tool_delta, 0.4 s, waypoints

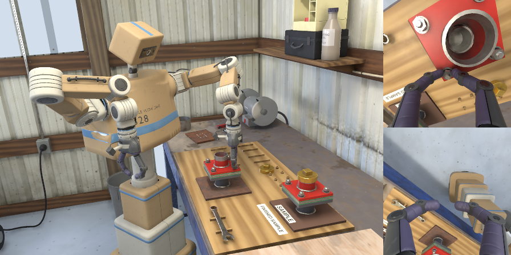R -228 498 1011, 0 100 0, -78 0 63, 24, tips 0 -21 130, 0 20 130. L 140 604 1291, -1 100 0, 20 0 98, 14, tips 0 16 145, 0 -14 146. Base. Camera 740, -2 32 95, 100 7 0

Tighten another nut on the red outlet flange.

R500500500500500500501t500500500i500500500 L497500500500499499504t500503499i500498499 B500500500
